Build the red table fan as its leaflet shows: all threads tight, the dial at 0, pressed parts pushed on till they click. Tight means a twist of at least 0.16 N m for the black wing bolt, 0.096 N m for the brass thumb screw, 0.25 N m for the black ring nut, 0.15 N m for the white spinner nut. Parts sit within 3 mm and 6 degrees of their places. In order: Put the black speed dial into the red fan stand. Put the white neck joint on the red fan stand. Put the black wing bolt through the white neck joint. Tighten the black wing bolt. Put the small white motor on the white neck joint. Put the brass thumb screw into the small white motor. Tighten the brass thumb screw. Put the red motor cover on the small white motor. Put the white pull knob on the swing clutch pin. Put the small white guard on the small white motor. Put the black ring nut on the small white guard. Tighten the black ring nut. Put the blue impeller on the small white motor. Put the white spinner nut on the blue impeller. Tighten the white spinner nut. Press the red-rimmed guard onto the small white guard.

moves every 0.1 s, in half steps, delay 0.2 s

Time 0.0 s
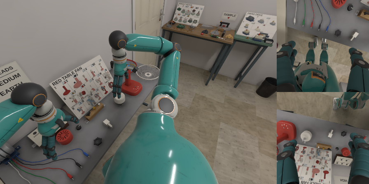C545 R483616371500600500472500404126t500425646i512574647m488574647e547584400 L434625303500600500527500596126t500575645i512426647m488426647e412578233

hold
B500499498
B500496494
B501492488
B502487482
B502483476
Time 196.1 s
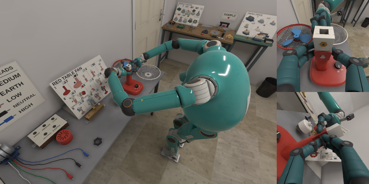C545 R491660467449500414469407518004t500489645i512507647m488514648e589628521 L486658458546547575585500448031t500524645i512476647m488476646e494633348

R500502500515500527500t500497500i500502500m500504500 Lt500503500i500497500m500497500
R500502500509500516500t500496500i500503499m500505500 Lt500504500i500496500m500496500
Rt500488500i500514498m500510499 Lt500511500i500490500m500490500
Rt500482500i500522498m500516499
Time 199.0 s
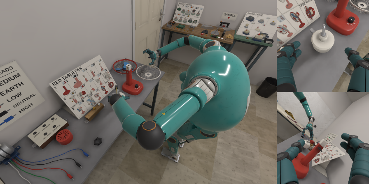C545 R525646489452472417456426550089t500446646i512553647m488553647e618625533 L473673396491571570599499513110t500564646i512438647m488437647e514604296

hold
hold
L498520524t500497500i500501500m500502500e481518519
L497538547499502498500t500491501i500506501m500506501
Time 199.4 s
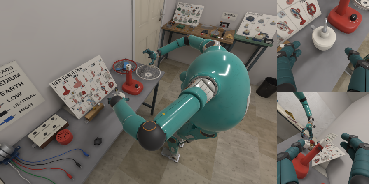C545 R525646489452472417456426550089t500446646i512553647m488553647e618625533 L473673396491571570599500513110t500564646i512438647m488437647e515604296

L497542554t500497500i500502500m500502500
L498540544500502500500t500492501i500506501m500506501
L498528531t500501500i500501500m500501500
L498520521t500495501i500505501m500506501
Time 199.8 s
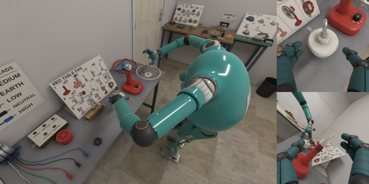C545 R525646489452472417456426550089t500446646i512553647m488553647e618625533 L472683407493571570599499511098t500557646i512442647m488442647e508613303

L499514516t500505499i500497499m500497499
L499510508t500504499i500497499
L498506504m500496499
hold
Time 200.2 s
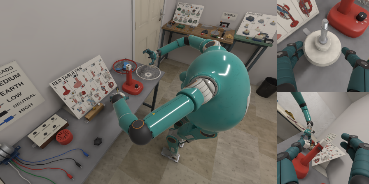C545 R525646489452472417456426550089t500446646i512553647m488553647e618625533 L472685409493571570599499511101t500559646i512442647m488442647e507617306

hold
Lt500494500i500504500m500504500
Lt500487500i500512500m500512500
Li500512500m500512500
Li500512500m500512500
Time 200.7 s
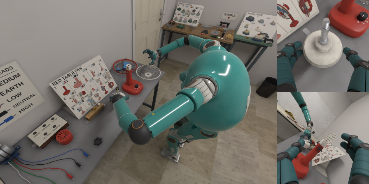C545 R525646489452472417456426550089t500446646i512553647m488553647e618625533 L472685410493571570599499511088t500553646i512447647m488447647e506617306

Lt500496500i500510500m500505500
Lt500497500i500501500m500501500
Lt500502500i500503500m500504500
Lt500488500i500513499m500514499
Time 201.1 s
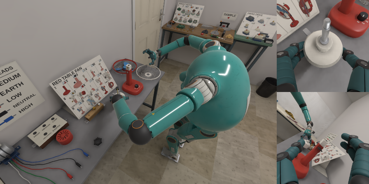C545 R525646489452472417456426550089t500446646i512553647m488553647e618625533 L471685410493571570599499511079t500548646i512453647m488453647e506617306

Lt500475497i500523497m500524497
Lt500470496i500525497m500525497
L503498500t500467494i500528496m500528496
L502486499t500466493i500528495
L500472500
